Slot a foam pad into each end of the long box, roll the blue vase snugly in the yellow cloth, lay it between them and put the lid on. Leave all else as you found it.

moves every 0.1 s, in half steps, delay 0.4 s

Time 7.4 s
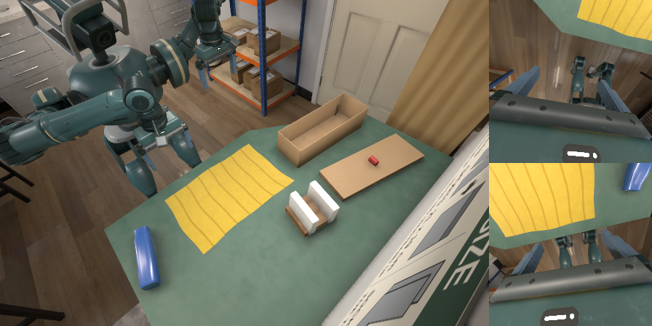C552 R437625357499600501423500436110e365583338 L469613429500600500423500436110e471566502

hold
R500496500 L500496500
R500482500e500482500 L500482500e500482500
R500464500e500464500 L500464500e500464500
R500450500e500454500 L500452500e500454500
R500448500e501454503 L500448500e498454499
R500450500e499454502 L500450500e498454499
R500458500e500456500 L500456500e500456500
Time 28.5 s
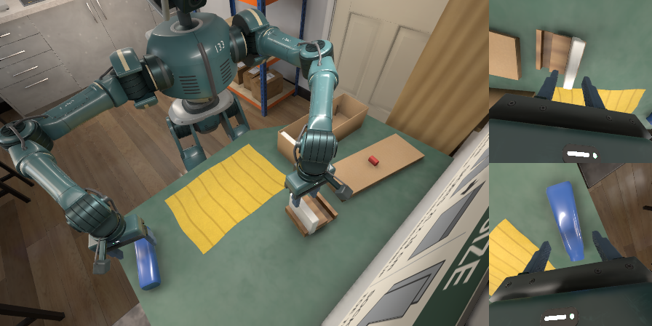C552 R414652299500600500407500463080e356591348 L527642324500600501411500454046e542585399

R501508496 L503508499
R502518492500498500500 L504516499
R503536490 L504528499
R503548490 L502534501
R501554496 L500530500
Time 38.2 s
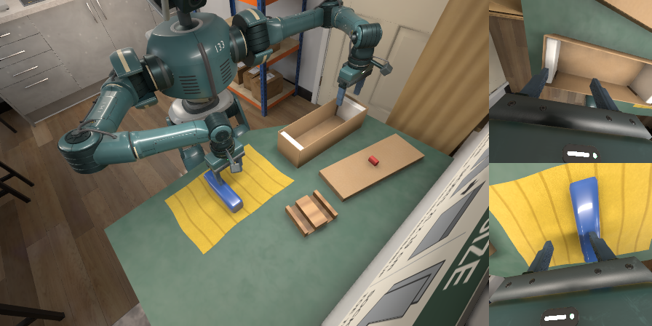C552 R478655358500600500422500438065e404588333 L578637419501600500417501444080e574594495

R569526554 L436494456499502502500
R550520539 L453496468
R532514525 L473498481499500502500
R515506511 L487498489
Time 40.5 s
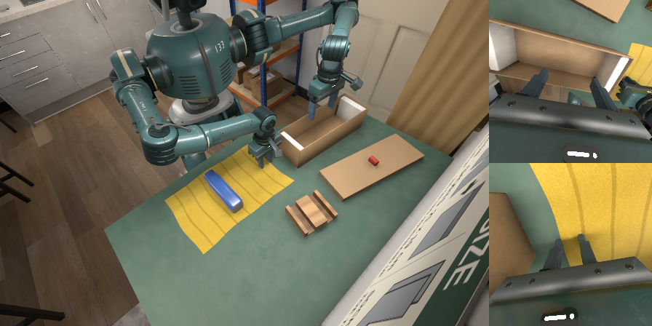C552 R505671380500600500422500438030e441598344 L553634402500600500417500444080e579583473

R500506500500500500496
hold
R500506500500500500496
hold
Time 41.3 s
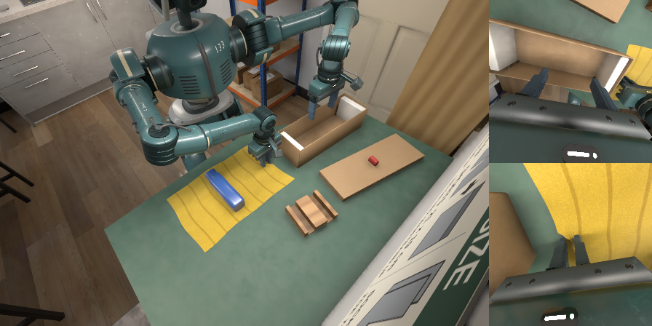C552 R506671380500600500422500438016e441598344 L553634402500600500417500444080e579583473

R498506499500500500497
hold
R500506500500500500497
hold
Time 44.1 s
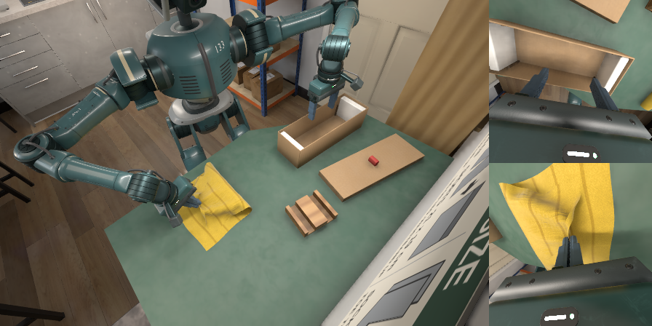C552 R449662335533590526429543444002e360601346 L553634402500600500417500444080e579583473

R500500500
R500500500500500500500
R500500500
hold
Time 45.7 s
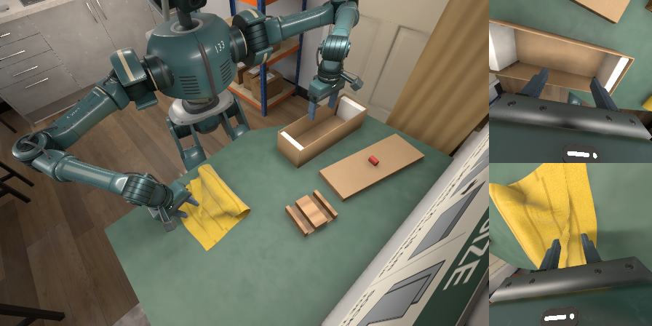C552 R444661332527594521426534442044e358601347 L553634402500600500417500444080e579583473

R572504557488500517500
R563506552489500513500
R549506539493500508500
R529504522496500505500e544488493
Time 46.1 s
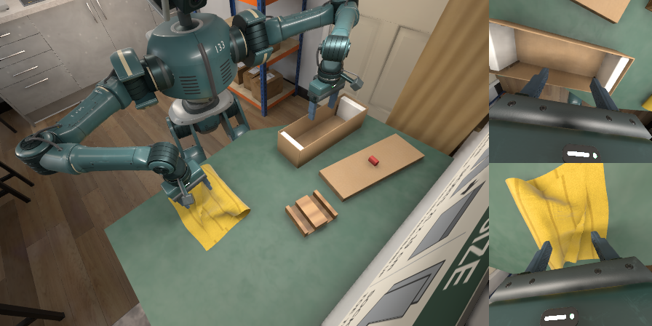C552 R454653339510599508422512438076e370595340 L553634402500600500417500444080e579583473

R513502511e526494498
Re504496499
hold
hold
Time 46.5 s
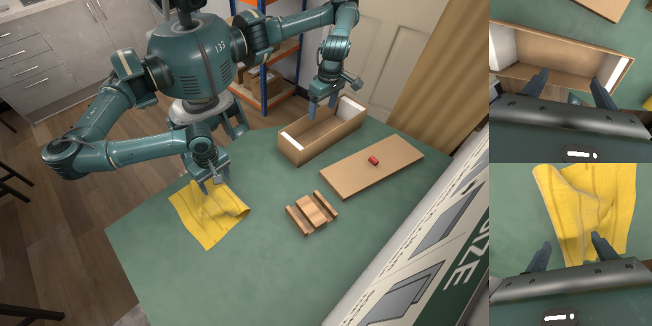C552 R466654349501600501422501438076e390594334 L553634402500600500417500444080e579583473

R500508500
R500518500498500499500
R500532500
R500540500
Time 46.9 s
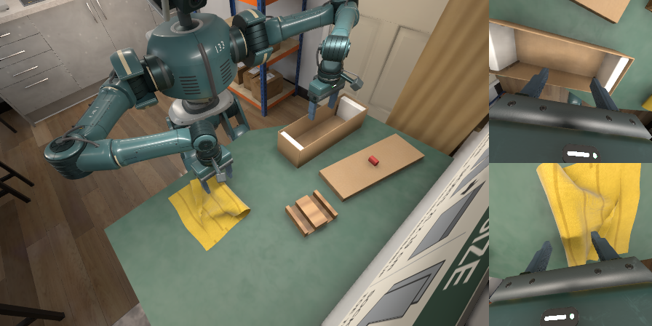C552 R467654350500600500422500438076e393593334 L553634402500600500417500444080e579583473

R498536499
R498526499500500500497
hold
R500504500500500500497
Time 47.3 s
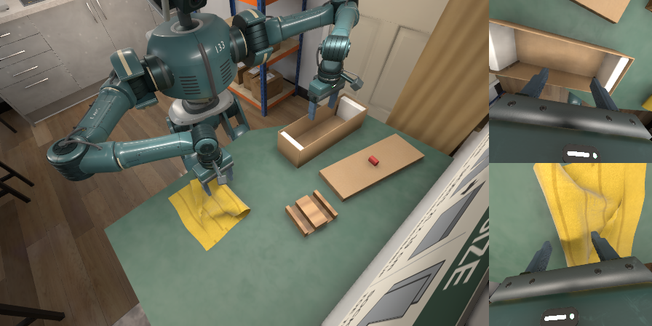C552 R467659350500600500422500438076e393595334 L553634402500600500417500444080e579583473

hold
R500500500500500500497
hold
R500498500500500500497
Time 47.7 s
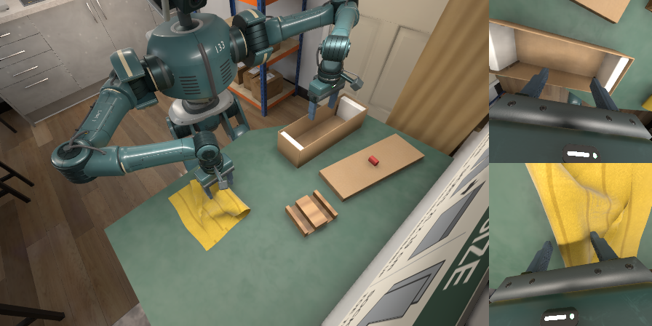C552 R467663349500600500422500438070e393598334 L553634402500600500417500444080e579583473

hold
R500500500500500500497
hold
R500500500500500500497
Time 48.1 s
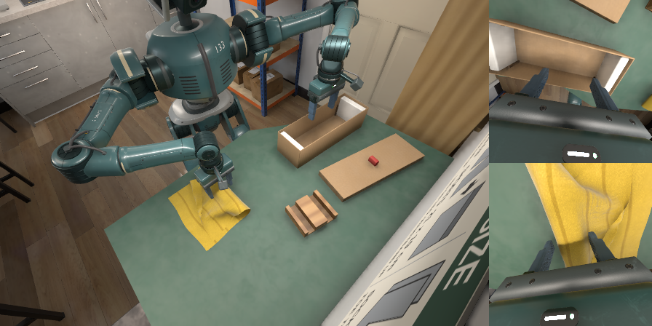C552 R467663349500600500422500438064e393598334 L553634402500600500417500444080e579583473

hold
R500500500500500500497
hold
R500500500500500500497
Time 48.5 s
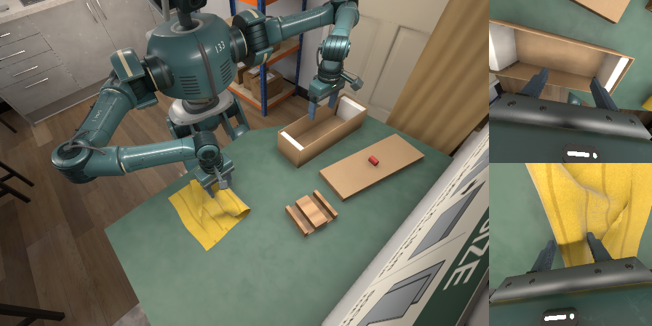C552 R467663349500600500422500438058e393598334 L553634402500600500417500444080e579583473

hold
R500500500500500500497
hold
R502500501500500500497
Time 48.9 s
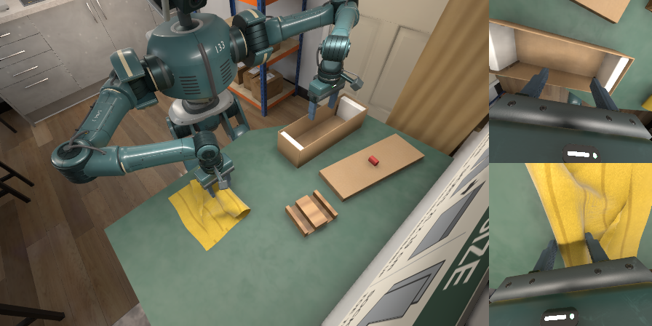C552 R467663349500600500422500438052e393597334 L553634402500600500417500444080e579583473

hold
R502500501501500498497
R503498503507500490500
R507498504517500480500
R508496507525500468500
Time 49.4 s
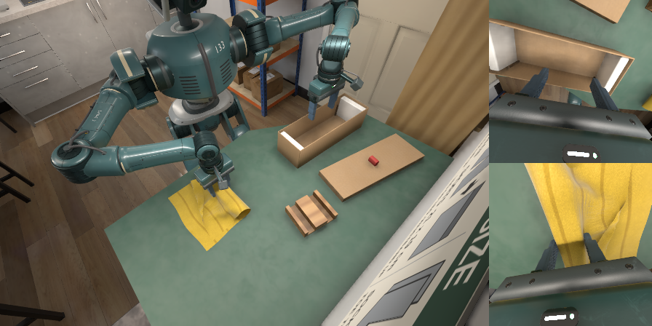C552 R467663349500600500422500438049e393597334 L553634402500600500417500444080e579583473

R511496512532500460500
R515496513538500453500
R515496513541500450500
R512500508539500450500
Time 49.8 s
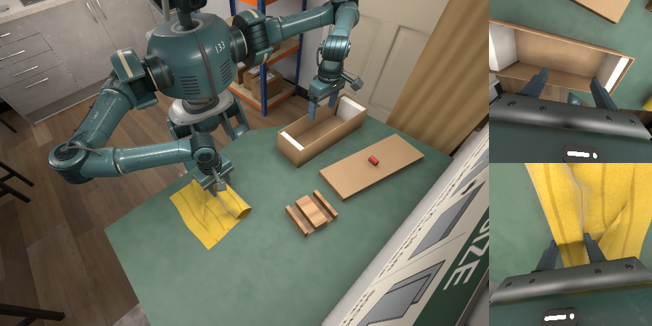C552 R468663350507600505422509438049e389599334 L553634402500600500417500444080e579583473

R507502504539500450500
R499504497536500455500
R492506493529500463500
R493506496522500471500
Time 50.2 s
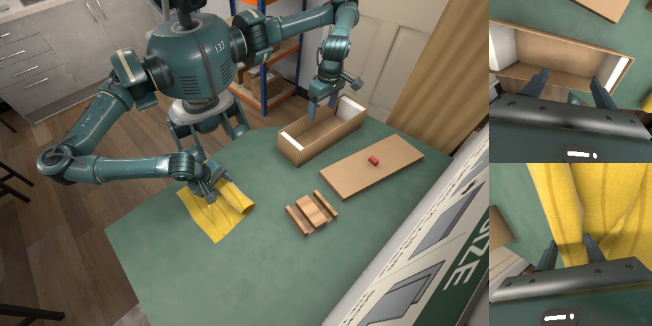C552 R470662352538587530431549446049e374607339 L553634402500600500417500444080e579583473

R495506496514500481500
R498506499507500492500
hold
hold
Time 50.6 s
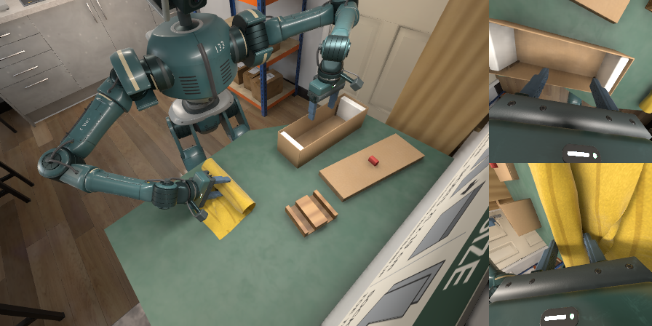C552 R470663352563560549453580463049e364616346 L553634402500600500417500444080e579583473

R499504502499498502504
hold
hold
hold
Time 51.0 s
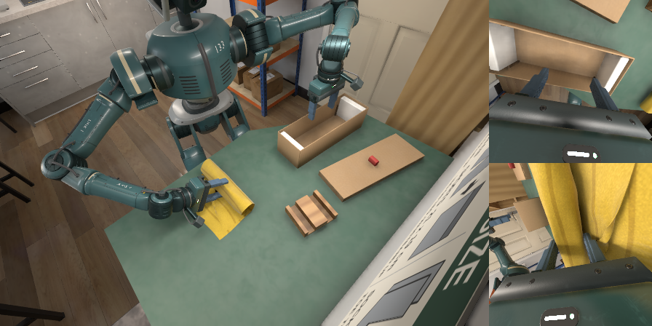C552 R470663351569550553461587469049e362618348 L553634402500600500417500444080e579583473

R499506502497498503500
R496506499490498512500
R491504495483500522500
R481502488479500525500
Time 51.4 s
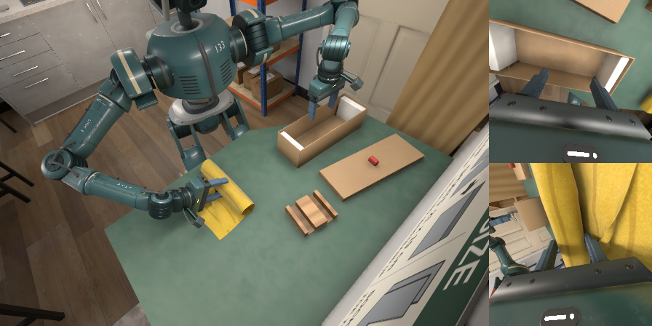C552 R470663352569549553461587470052e363619348 L553634402500600500417500444080e579583473

R474498481479500525500
R471496478482500524500
R475494479482500524531e502470492
R485486489481498526500e511466487
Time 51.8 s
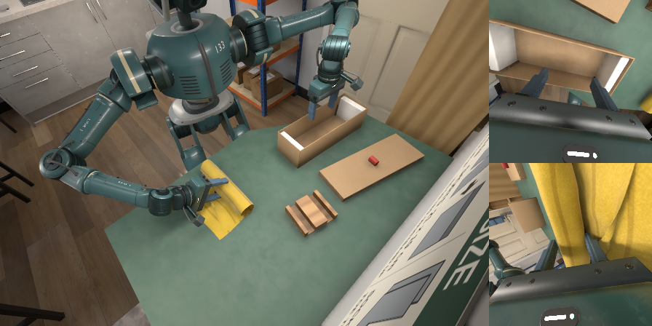C552 R469663351565557550455582465053e363616347 L553634402500600500417500444080e579583473

R494476498478498529500
R504474506471500537500
R512476508465500543500
R519480512462500547500
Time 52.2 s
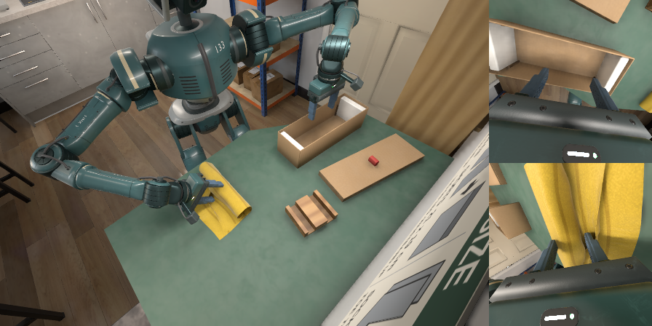C552 R463663347553574541442567454056e362610346 L553634402500600500417500444080e579583473

R520486515464500545500
R517488514468502540500
R513490511476502530500
R507494504486500517500
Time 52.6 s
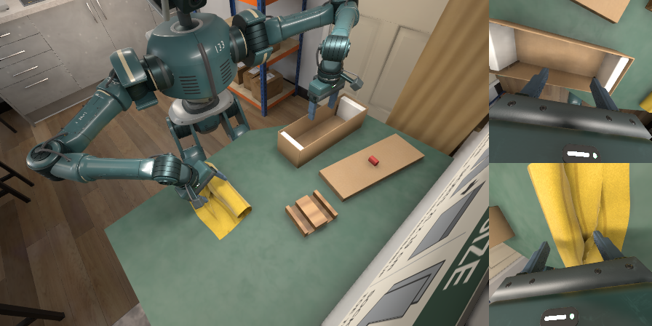C552 R464657347531592524428539443084e371603340 L553634402500600500417500444080e579583473

R502498501
R500500500499500502500
R501500503500500500500
hold
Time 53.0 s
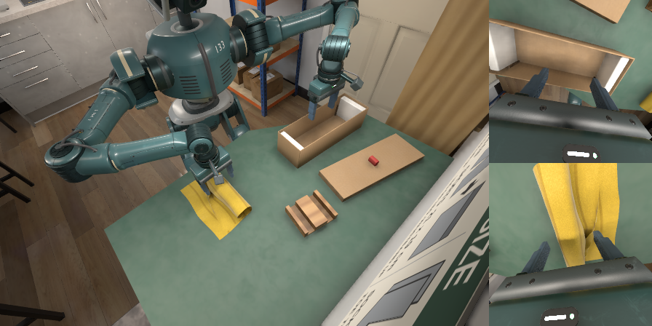C552 R467655350503600501421503439084e392596334 L553634402500600500417500444080e579583473

R500502500
R500508500
R500518500
R499532502502500501500e503506499
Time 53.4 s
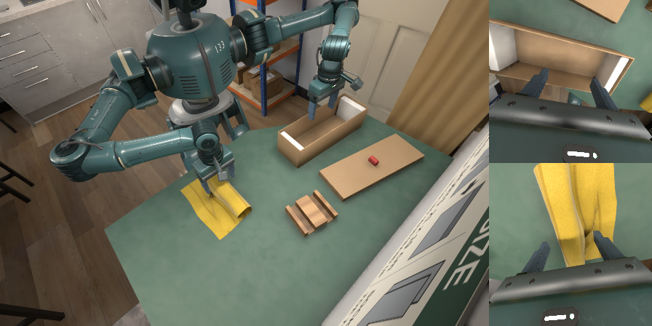C552 R468654350500600499421499438084e394596333 L553634402500600500417500444080e579583473

R499540502e502512501 Le501504498
R502532501
R501522503501498498497
R500512500
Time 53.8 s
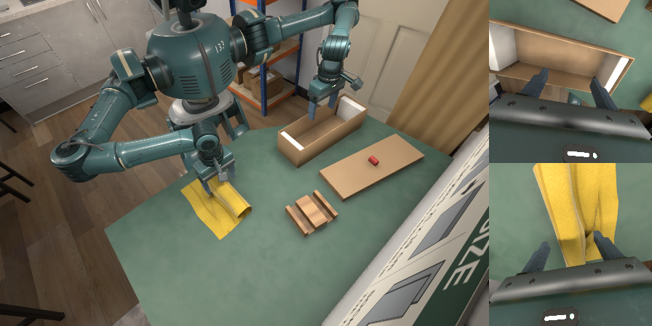C552 R468656350500600499421500438084e394596333 L553634402500600500417500444080e579583473

R500504500500500500497
R500500500
R500500500500500500497
hold
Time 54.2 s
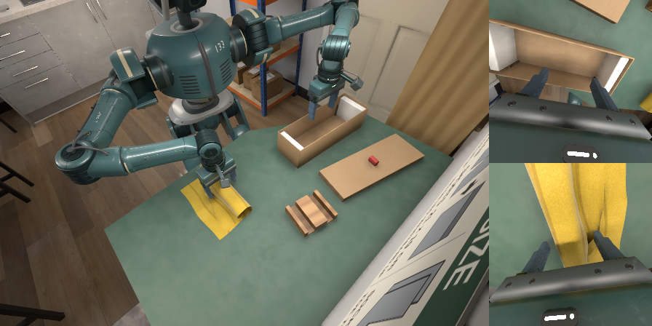C552 R468663351500600500422500438081e394599333 L553634402500600500417500444080e579583473

R500500500500500500497
hold
R500498500500500500497
hold
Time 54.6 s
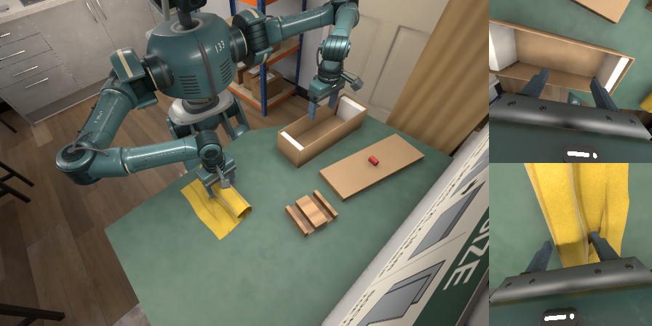C552 R468664351500600500422500438075e394599334 L553634402500600500417500444080e579583473

R500500500500500500497
hold
R500500500500500500497
hold
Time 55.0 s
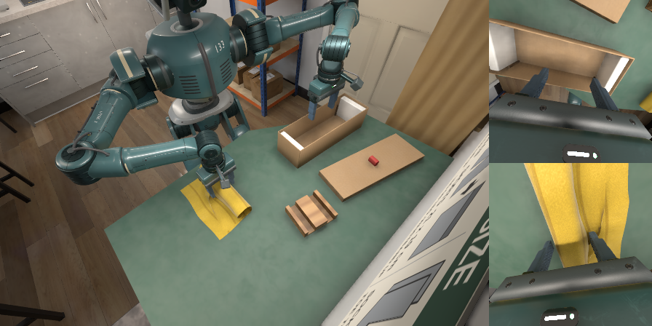C552 R468663351500600500422500438069e394599334 L553634402500600500417500444080e579583473

R500500500500500500497
hold
R500500500500500500497
hold
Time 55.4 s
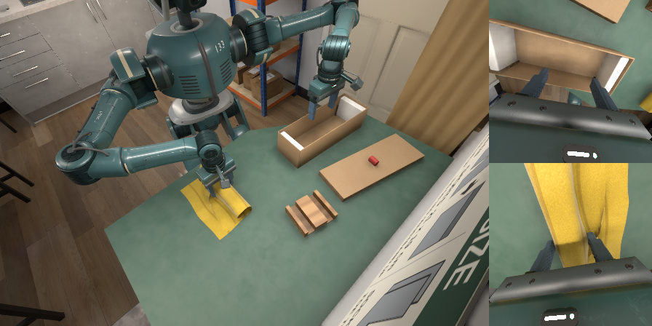C552 R468663351500600500422500438063e394599334 L553634402500600500417500444080e579583473

R500500500500500500497
hold
R500500500500500500497
hold
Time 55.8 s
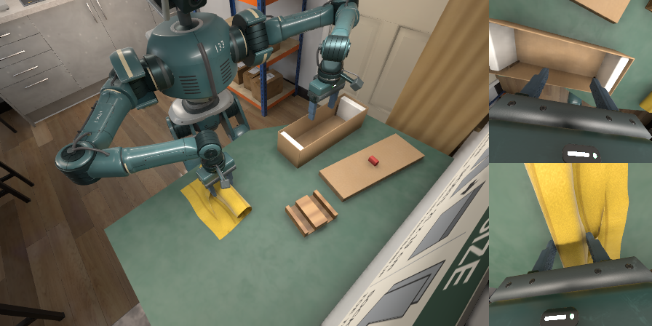C552 R468663351500600500422500438057e394599334 L553634402500600500417500444080e579583473

R500500500500500500497
hold
R500500500500500500497
hold
